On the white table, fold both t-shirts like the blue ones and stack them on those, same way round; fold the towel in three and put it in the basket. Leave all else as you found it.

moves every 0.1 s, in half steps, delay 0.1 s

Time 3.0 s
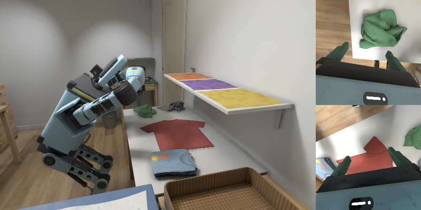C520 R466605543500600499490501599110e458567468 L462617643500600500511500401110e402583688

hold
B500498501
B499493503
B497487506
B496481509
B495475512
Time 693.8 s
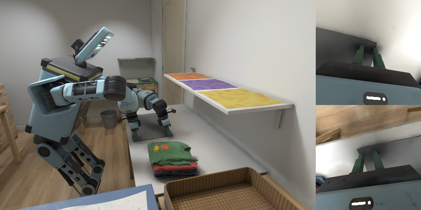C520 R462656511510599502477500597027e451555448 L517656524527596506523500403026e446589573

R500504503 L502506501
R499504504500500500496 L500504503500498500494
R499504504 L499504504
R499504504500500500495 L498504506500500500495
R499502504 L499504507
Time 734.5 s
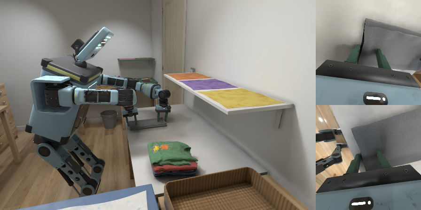C520 R449654560510599503597490523050e453577485 L506654574490599498403490477050e447588615

hold
L502500501
hold
hold
R490498500499500502500 L509500502500502497500
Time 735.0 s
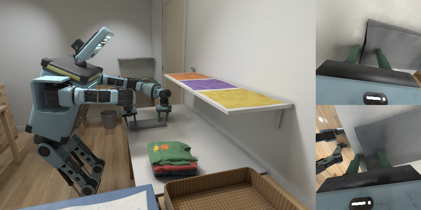C520 R448654560510599502597490523050e453577485 L507653574490599498403490477050e447587614

R481496498498500503500 L518498503500502497503
R481494495499500504500 L519494502501500496500
R486490495499500504500 L514492501501500496500
R494488495499500504500 L509488502501500493500
R498486496499500504500 L506486499501500493500
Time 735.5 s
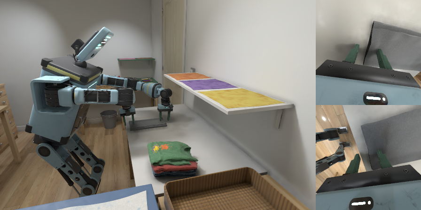C520 R444652559506600501597493523050e453576485 L511651575495600498403494478053e447586613

R498482496 L504482498502500494500
R499480494498500503500 L502480494502500494500
R499480494499500504500 L502478494502500494500
R499480494 L502482494501500496500
L501488496
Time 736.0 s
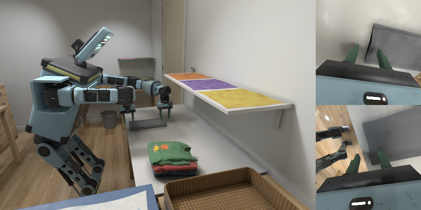C520 R443646558504600501597496523050e454573483 L512646574500600500403500478053e447584615

hold
R500500500
hold
hold
R502496497500508500500 L500498497501508498500
R505494494502518501500 L499494494504518498497
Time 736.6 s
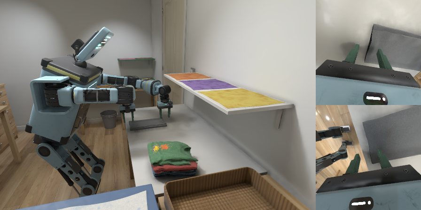C520 R444645557504600501598496521050e454573482 L512645573500600500402500480053e447584616

R505492494504524501500 L499492492505524496500
R503492492504524501500 L500492490506524495500
R505492491503524500500 L499492492506524495500
R505492491503526500500 L499492492505526496500
R506494492504528501500 L499494492505528496500
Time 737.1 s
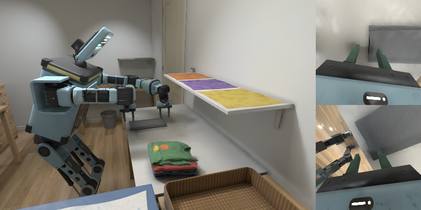C520 R445643555504600503600496497050e454572478 L512643571505600505400505503050e448582615

R506494492504530501500 L499494489506528495500e503488500
R505496491504530501500 L499496489506528495500e503486500
R507496491506530499500 L499494489506530495500
R507496491506530499500 L499496489506532495500
R506496492503530500497 L499498489507532498497
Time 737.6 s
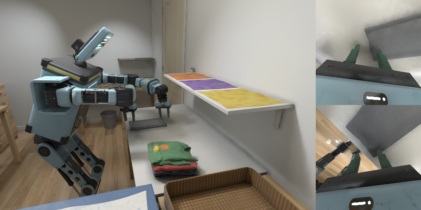C520 R447642553505600507595497469050e455573473 L512642568512599509406508532050e448580615

R506498492504532501500 L499498492508530496500
R507500491504532501500 L497498490506530495500
R507500491504530501500 L497500490508532496500
R508500493506530502500 L497500490511532499500
R508502493506532502500e499502484 L497502490511530499500
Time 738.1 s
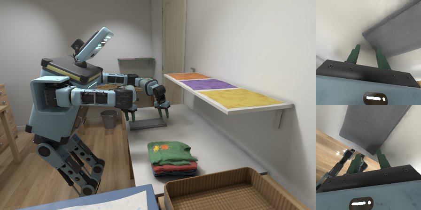C520 R449642550506599510581500442047e455574469 L511641565518598513420507559047e448579614

R508504493506532502500e499502484 L496502489511532499500
R508504493506532502500e499506484 L494504488514532498500
R509506492508530503500e499510484 L494506488514530498500
R511506493508530503500 L496508489513530500500
R509508495505530504500 L497508490513530500500
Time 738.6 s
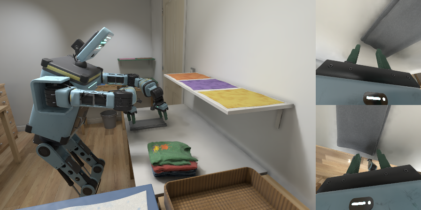C520 R451643548507599514560507420047e454576465 L510643562524595518441499581047e449578612

R508508496505530504500 L496508492511528499500
R506510495506530502500 L496510492511528499500
R506512495506528502500 L496512492511528499500e501494496
R506512495506526502500 L498512493511528499500
R505512494506526502500 L500512497511526499500
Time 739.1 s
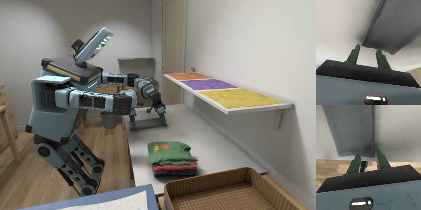C520 R453646547509598517535513407047e454580461 L509645560530593522465490593047e450577611

R504514495505524504500 L500514497510522500500
R502520497505516504500 L500520497509516502500
R501526498504508501500 L501524498507508501500
R500532497504502501500 L500530500504502501500
R500532497504500501500 L500530500504500501500
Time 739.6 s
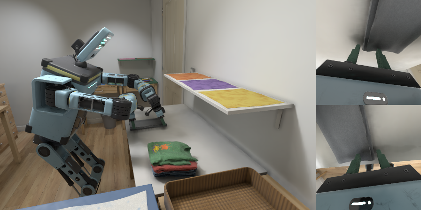C520 R454652546509598520523518404047e453585459 L509651559533591525477482596047e450580608

R501522498 L500520500
hold
hold
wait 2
R500502500 L500502500
L502502501
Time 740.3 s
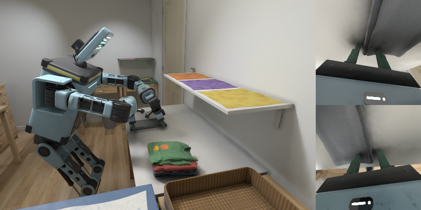C520 R454655546509597521523519404047e452587458 L509654559533591526477481595047e450582607

R499504502 L502504501
hold
R502504501 L500504500
R502502501500500500493 L500502503500500500493
R499502504
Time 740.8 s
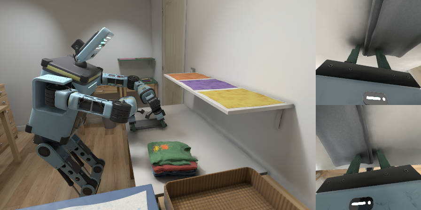C520 R454656546509597521523519404043e452588458 L509655560533591526477481595046e449582607

R499500504500500500492 L499500504500500500489
R499500504 L499502504
R499502504500500500495 L501502506500500500495
R499502504 L499502504
R499502504500500500494 L499502504500500500494
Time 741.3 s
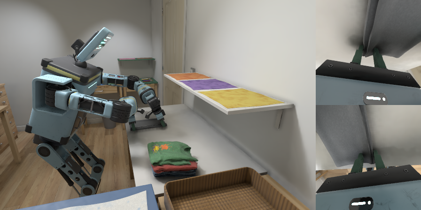C520 R453656547509597521523519404030e452588459 L509655561533591526477481596030e449582608

R499502504 L499502507
R499502504500500500495 L501502506500500500495
R499502504 L499502504
R500502503500500500494 L499502504500500500494
R499502504 L501502506
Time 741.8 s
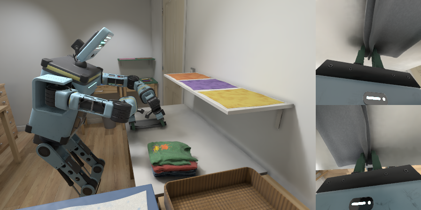C520 R453656549509597522523519405015e452588460 L509655562533591526477481595016e449582609

R499502504500500500494 L499502504499500502494
R499502504 L499502504
R499502504500500500494 L501502506500500500493
R499502507500500500494 L499502507500500500493
R498502506498500499494 L499502507500500500494
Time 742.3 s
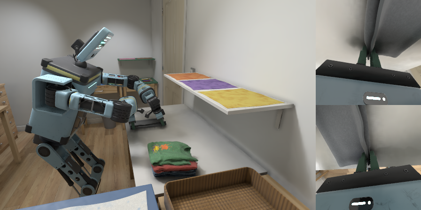C520 R453656550509597522523519405011e452588462 L508655563532591526477481596011e449582610

R498502503500500500494 L501502506500500500494
R499502502500500500495 L500504503500500500495
R499502502499500502495
R499502502499500502495 L500502500
hold
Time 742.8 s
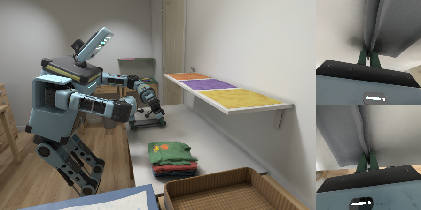C520 R453656550509597521522519404010e452588462 L508654564532591526477481596011e449582611

L502502501
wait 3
R498490506 L499492507498500499500
R497478513498500499500 L499478512
R497468518 L497470513498500499500
R495466516498498499500 L497468513497500500500
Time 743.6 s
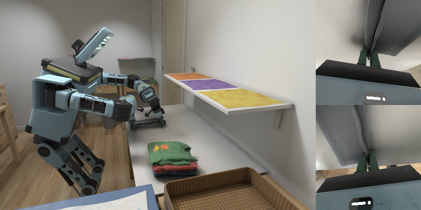C520 R452652552509597520522518404010e453586465 L508651565533591525477482596010e449579614

R493464515498498499500 L496468515497500500500
R495464516 L493466515498500499500
R492464517497498500500 L494464518497500498500
R492462517496498499500 L494464518497498498500
R492462519496498499500 L493462522497498498500
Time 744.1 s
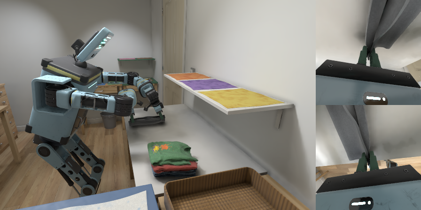C520 R451642556510598518523516404010e454581470 L506642570534591523477485596010e447574622

R492462519496496499500 L492462524497498498500
R490460520496496499500 L489462524496496495500
R488460519496496499500 L488460526496496495500e485474536
R489460517496496499500 L488462526496498495500e485474536
R490462513496496499500e500468523 L487462523496496495500
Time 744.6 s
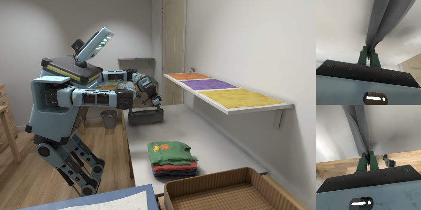C520 R448631562511598515526511404010e454574478 L504631576537591521474489596010e443568632

R488462506496492499500 L485462519497494498500
R489456501497490498500 L486454515496492495500
R490458497498488496500 L483460512498488496500
R491458495496486495500 L485458513498486496500
R491460493496486495500 L483460512497488498500
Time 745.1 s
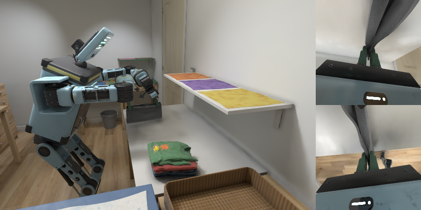C520 R446620563512598512534507406010e454566480 L499620581539590521466493594010e440563637

R489460491498488496500 L483460512497488498500
R490460490498488496500 L481460511498488496500
R491460485498486496500 L481462508498488496500
R492462484498488496500 L481462508498488496500
R491462483497488498500 L481464505500488497500
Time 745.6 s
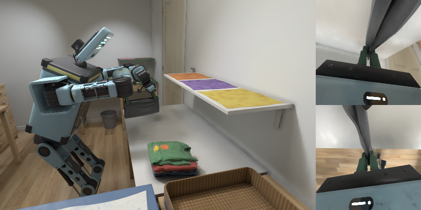C520 R443609560515598512546504411010e454559478 L494609584540589523455497589009e437559641

R490466480497488498500 L482466504498488499500
R492466481498490496500 L483466502497490498500
R493468479498490496500 L483468502498490496500
R493472479498490499500 L483472502500492497500
R494484488 L490484500
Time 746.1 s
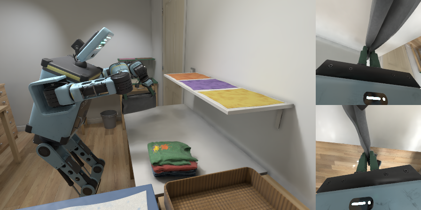C520 R441600554518598512554500416010e454554473 L489599585540588525446500584009e436555642

R498494496 L499494502500498500500e498490499
L502500501
hold
hold
hold
